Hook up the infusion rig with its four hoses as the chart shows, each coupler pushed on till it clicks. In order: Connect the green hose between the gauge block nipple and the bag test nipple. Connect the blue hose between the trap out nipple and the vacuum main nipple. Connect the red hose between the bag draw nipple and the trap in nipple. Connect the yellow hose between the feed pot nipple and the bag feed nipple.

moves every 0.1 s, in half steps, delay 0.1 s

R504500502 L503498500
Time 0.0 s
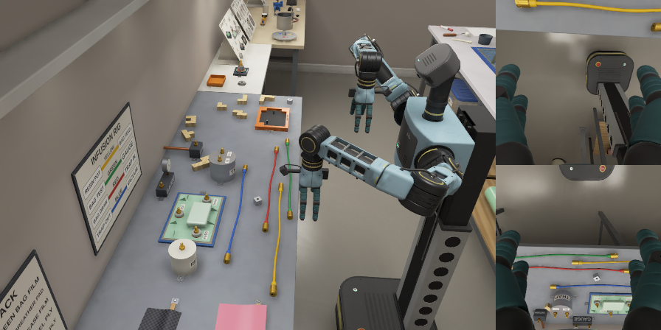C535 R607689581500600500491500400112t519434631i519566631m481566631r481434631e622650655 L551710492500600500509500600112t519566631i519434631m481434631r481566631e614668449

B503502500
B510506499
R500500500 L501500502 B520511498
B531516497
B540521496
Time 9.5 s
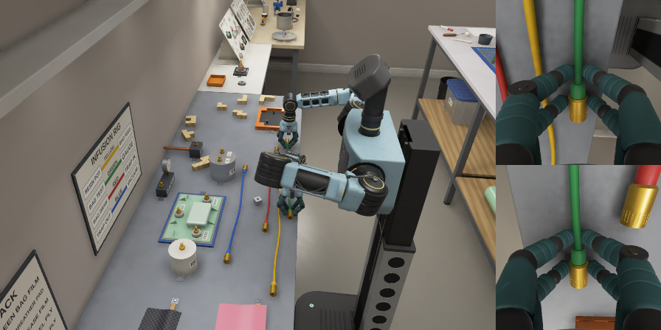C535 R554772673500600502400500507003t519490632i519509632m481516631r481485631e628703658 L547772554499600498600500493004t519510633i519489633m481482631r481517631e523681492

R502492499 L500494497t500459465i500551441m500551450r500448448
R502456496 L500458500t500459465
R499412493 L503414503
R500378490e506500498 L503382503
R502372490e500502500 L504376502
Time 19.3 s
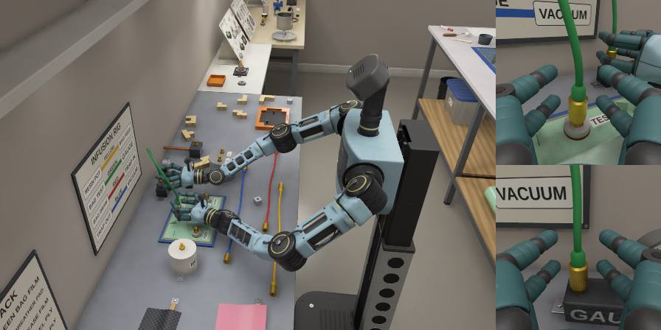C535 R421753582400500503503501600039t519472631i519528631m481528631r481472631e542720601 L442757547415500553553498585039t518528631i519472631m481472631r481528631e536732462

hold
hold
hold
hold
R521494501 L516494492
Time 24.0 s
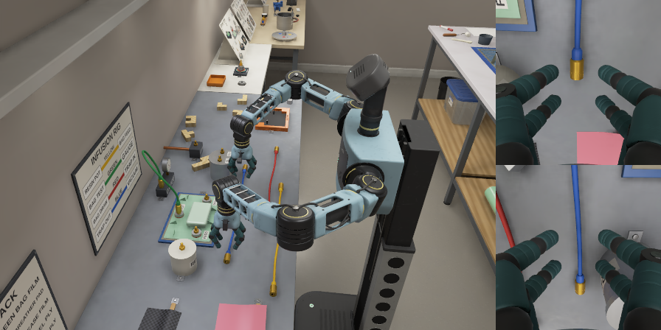C535 R501756593500600502401500511038t519473631i519528631m481527631r481473631e556682642 L489755495500600499599500490038t518527631i519473631m481473631r481527631e535684436

R500500500 L503502500
hold
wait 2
L502514506
L502532512498502501500
L502554519
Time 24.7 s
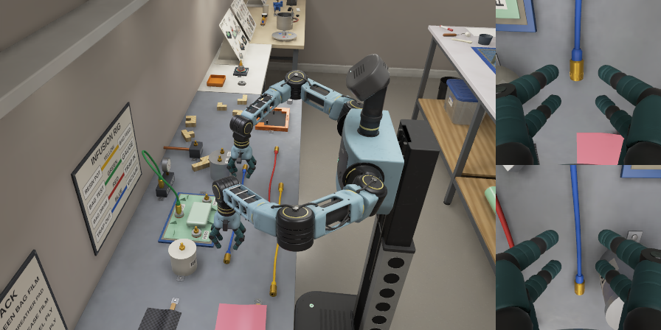C535 R500756593500600502401500511038t519473631i519528631m481527631r481473631e556682641 L489756495500600499599500490038t518527631i519473631m481473631r481527631e535684436

L501566523497502500500
L501566520
L503556516
L504542507
L504528505
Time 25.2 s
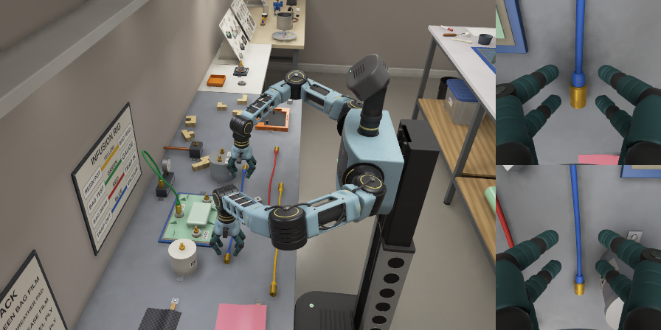C535 R500756593500600502401500511038t519473631i519528631m481527631r481473631e556682641 L489767499500600497599499489038t518527631i519473631m481473631r481527631e531689441

L504516502501500502500
hold
hold
hold
Lt500495500i500504500m500505500r500495500
hold
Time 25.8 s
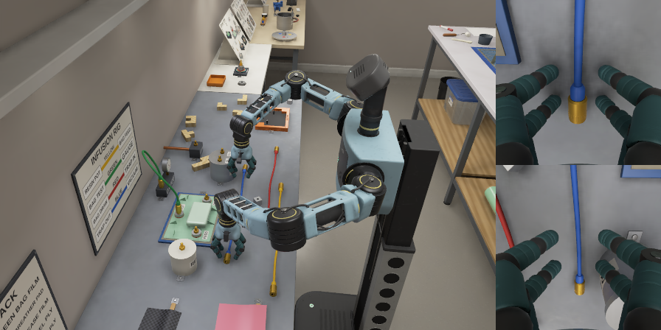C535 R500756593500600502401500511038t519473631i519528631m481527631r481473631e556682641 L489772500500600498599500489038t518527631i519473631m481473631r481527631e531691442

Lt500495500i500504500m500505500
Lt500495500i500504500m500505500r500495500
Lt500495500i500504500m500505500r500496500
Lt500495500i500504500m500505500r500496500
Lt500495500i500504500m500505500r500496500
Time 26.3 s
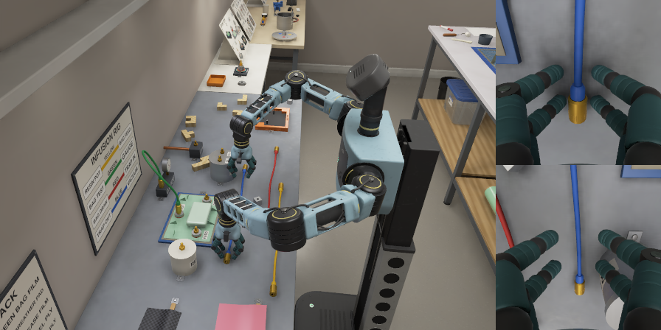C535 R500756593500600502401500511038t519473631i519528631m481527631r481473631e556682641 L489772500500600498599500489025t518520631i519478631m481480631r481521631e531691442

Lt500495500i500504500m500505500r500496500
Lt500495500i500504500m500505500r500496500
L502500499t500495500i500504500m500499500r500501500
Lt500495500i500504501r500501500
Lt500495500i500504501
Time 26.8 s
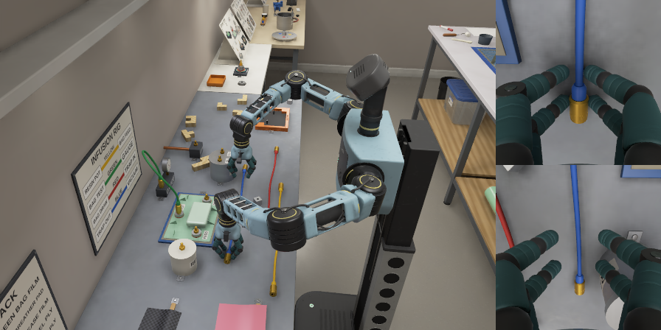C535 R500756593500600502401500511038t519473631i519528631m481527631r481473631e556682641 L489772500500600498599500489012t518512631i519484631m481483632r481519631e531691442

Lt500495500i500505500
Lt500495500i500506500
Lt500494500i500506500
Lt500493499i500507499m500501500
Lt500490495i500515494m500513496r500487496
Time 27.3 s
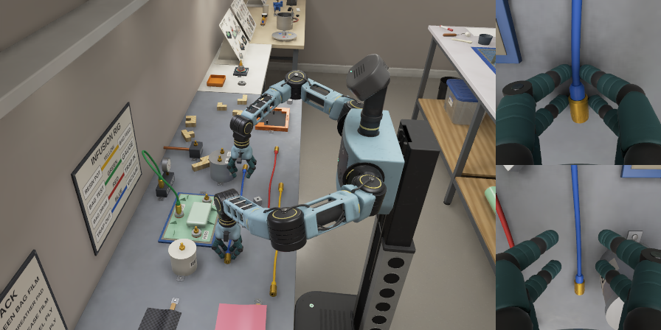C535 R500756593500600502401500511038t519473631i519528631m481527631r481473631e556682641 L489772500500600498599500489005t519508632i519486632m481482631r481519631e531691442

Lt500474483i500539474m500537479r500463479
Lt500462469i500551451m500550457r500450458
Lt500459464i500553442m500551448r500448449
L503498497t500460464
L501488489
